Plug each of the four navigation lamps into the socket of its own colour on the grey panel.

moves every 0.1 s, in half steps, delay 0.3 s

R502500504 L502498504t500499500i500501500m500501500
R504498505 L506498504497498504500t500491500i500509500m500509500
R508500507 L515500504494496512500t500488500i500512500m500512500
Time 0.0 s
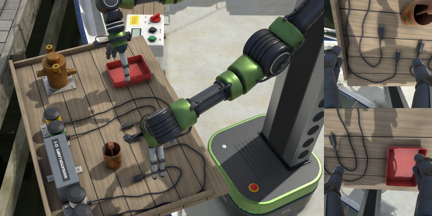C548 R460775543497600492455506589126t500425646i512574647m488574647e533720597 L489775448493600502467496594126t500575645i512426647m488426647e569700477

R513498509 L532502507488494521500t500489500i500511500m500511500
R519498511 L549502510483490530500t500489500i500511500m500511500
R522498514 L569502514481490534500t500489500i500511500m500511500
R527500514 L582502514478488537500t500489500i500511500m500511500
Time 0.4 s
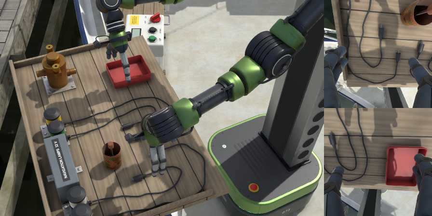C548 R461775544497600493455505589126t500425646i512574647m488574647e534721597 L490775448490600501466496594112t500565646i512436647m488436647e571703478

R527500516 L592502516478488537500t500489500i500511500m500511500
R529500515 L598504515479488539500t500489500i500511500m500511500
R527500516 L603504515478488537500t500489500i500511500m500511500
R527500514 L605504516480488536500t500489500i500511500m500511500
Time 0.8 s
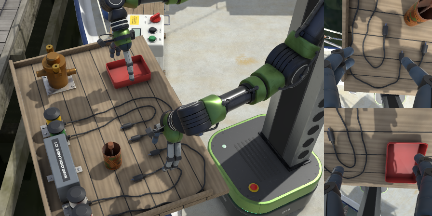C548 R464775546497600492455506589126t500425646i512574647m488574647e537723599 L500776449473596489461499592086t500552646i512449647m488449647e589722488

R525500515 L605504516480488536500t500489500i500512500m500512500
R522500514 L603504515480488536500t500495499i500504499m500504499
R521500512 L598506515478488537500t500480495i500516497m500516497
R519500511 L589506515478486537500t500496499i500503499m500503499
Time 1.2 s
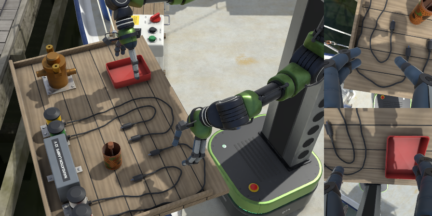C548 R469775548497600492455505589126t500425646i512574647m488574647e541726601 L515776451455586477455501590059t500539646i512462647m488462647e611734502

R516500510 L577506512480488536500t500483495i500514497m500514497
R513502509 L562504510482488533500t500506502i500497501m500497501
R511500508 L545504507483490526500
R507500506 L531502505487492519500
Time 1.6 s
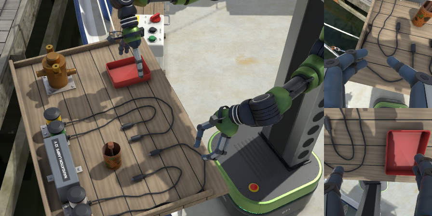C548 R472775549497600492455506589126t500425646i512574647m488574647e544728602 L530777453440572464449501586036t500526644i512473645m488473645e631738518

R504500505 L520502504491494513500i500497501m500497501
hold
hold
R501502502
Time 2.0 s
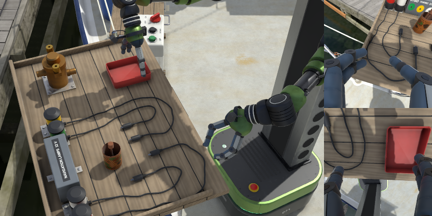C548 R474775550497600492455505589126t500425646i512574647m488574647e546729603 L538777454433559455445500583042t500530645i512471646m488471646e640737529

hold
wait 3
R499500503 L499500503
L497500504
hold
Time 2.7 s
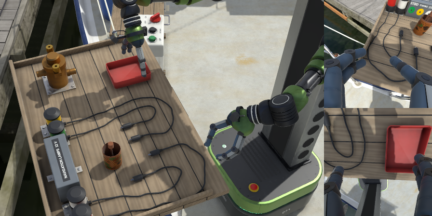C548 R474775550497600493455505589126t500425646i512574647m488574647e547729603 L538777454432557454444500583043t500531645i512470647m488470647e641737531

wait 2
R499502503 B501500499
B507502492
L499500503 B519506480
R496502502 B532509465
B544512454
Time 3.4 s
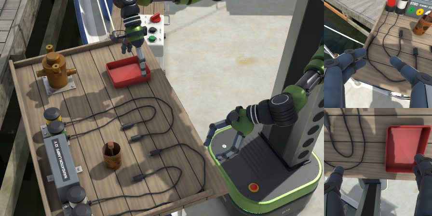C548 R474775551497600493455505589126t500425646i512574647m488574647e546729603 L538777454432557454444500583043t500531645i512470647m488470647e641737530

B551514447
B554515444
B553514444
B548513449
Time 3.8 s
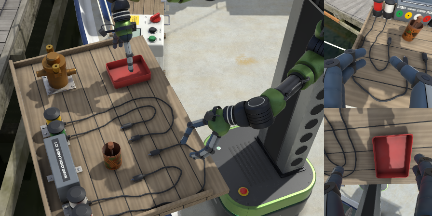C548 R461775558496600493464506593126t500425646i512574647m488574647e540729602 L515777455428557461453500588043t500531645i512470647m488470647e628737522

B540511457
B529508468
B516504482
hold
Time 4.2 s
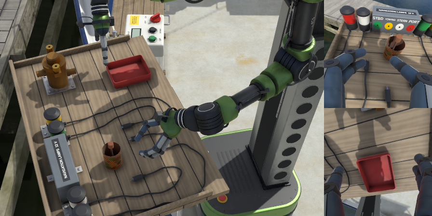C548 R442776569496600494479505598126t500425646i512574647m488574647e528729601 L480778459423558473467500594043t500531645i512470647m488470647e603737508

hold
hold
hold
hold
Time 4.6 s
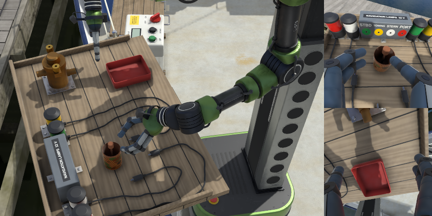C548 R437776573496600494483506598126t500425646i512574647m488574647e524730602 L470778462422558476471500596043t500531645i512470647m488470647e593737505

hold
hold
hold
hold
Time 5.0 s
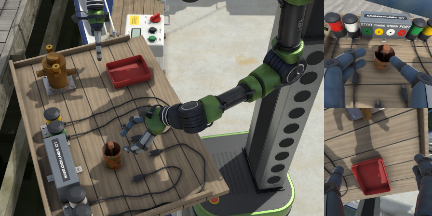C548 R438775573495600494483505598126t500425646i512574647m488574647e524729602 L471777462422557476471500596043t500531645i512470647m488470647e593737505

hold
hold
hold
hold
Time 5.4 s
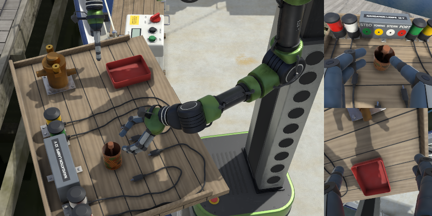C548 R438775573495600494483506598126t500425646i512574647m488574647e524729602 L471777462422557476471500596043t500531645i512470647m488470647e593737505

L505502497503498492500
L510506493506496484500
L515514484509492473500
L519522475512490465500
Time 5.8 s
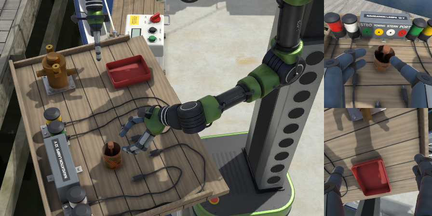C548 R438775573495600494483505598126t500425646i512574647m488574647e524729602 L470778462422557476471500596043t500531645i512470647m488470647e593737505

L523530469513488458500
L528536465514488456500
L527540463514488456500
L528542465514488456500
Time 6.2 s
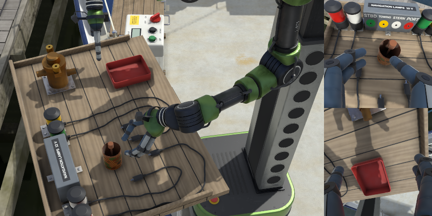C548 R438775573495600494483505598126t500425646i512574647m488574647e524729602 L473780459431569477468500595043t500531645i512470647m488470647e590737503

L525544468516488455500
L520542473516488455500
L516540477516488455500
L512538483514488456500
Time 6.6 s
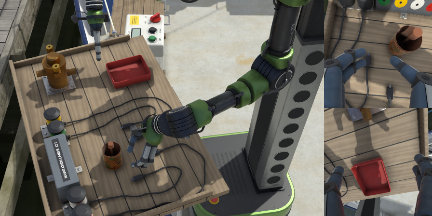C548 R438775573495600494483505598126t500425646i512574647m488574647e524729602 L477787453452585479462501592044t500531645i512470647m488470647e583738499

L508532489512490459500
L504528494510492464500
L501524497508494474500
L502522499507494481500
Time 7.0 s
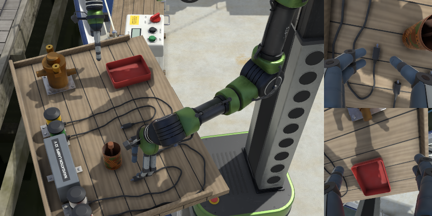C548 R438775573495600494483505598126t500425646i512574647m488574647e524729602 L480795449475596485456503590044t500531645i512470647m488470647e574738493

L503516501504496489500
hold
hold
hold
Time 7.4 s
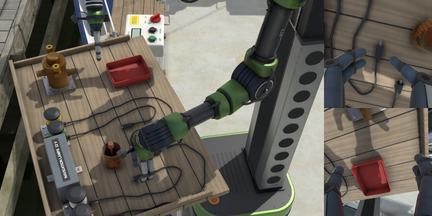C548 R438775573495600494483505598126t500425646i512574647m488574647e524729602 L481799449490599489453506588044t500531645i512470647m488470647e567737488

hold
hold
hold
L504498503
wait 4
L501512502t500495500i500505500m500505500
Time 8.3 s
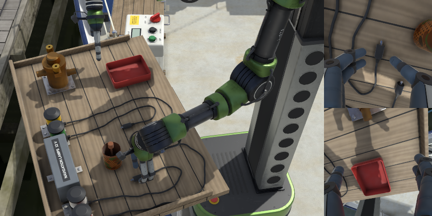C548 R438775573495600494483505598126t500425646i512574647m488574647e524729602 L481800449492599489453506588044t500531645i512470647m488470647e566737487

L501524502
L501530502t500495500i500505500m500505500
L501528502t500495500i500505500m500505500
L501522502500502500500t500495500i500505500m500505500
L501516502t500495500i500505500m500505500
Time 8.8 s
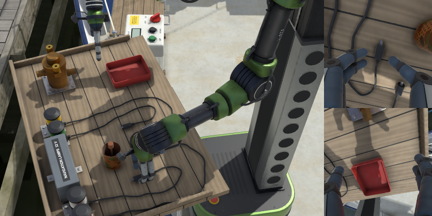C548 R438775573495600494483505598126t500425646i512574647m488574647e524729602 L481801449492599489453506588037t500527645i512473647m488473647e566737487

Lt500495500i500505500m500505500
Lt500495500i500505500m500505500
Li500505500m500505500
Lt500496500i500505500m500505500
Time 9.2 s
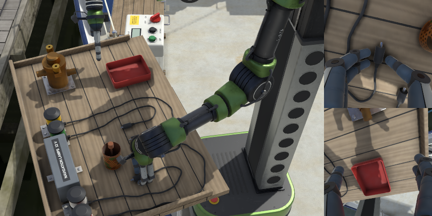C548 R438775573495600494483505598126t500425646i512574647m488574647e524729602 L481805449492599489453506588025t500522645i512479647m488479647e565737487

Lt500496500i500505500m500505500
Lt500496500i500505500m500505500
Lt500501500i500500499m500505500
L503502501t500491496i500507497m500507497
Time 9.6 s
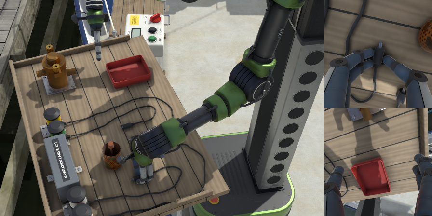C548 R438775574495600494483506598126t500425646i512574647m488574647e524729602 L481805449492599489454506588016t500517645i512485647m488485647e565736487

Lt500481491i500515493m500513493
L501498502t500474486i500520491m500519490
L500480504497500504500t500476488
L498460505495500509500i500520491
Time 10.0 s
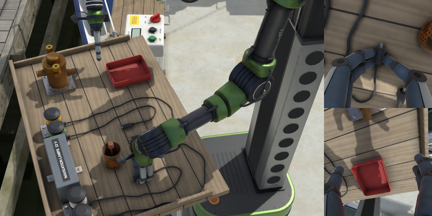C548 R438775573495600494483505598126t500425646i512574647m488574647e524729602 L481805448492599489454506588012t500517645i512487646m488488647e565736487

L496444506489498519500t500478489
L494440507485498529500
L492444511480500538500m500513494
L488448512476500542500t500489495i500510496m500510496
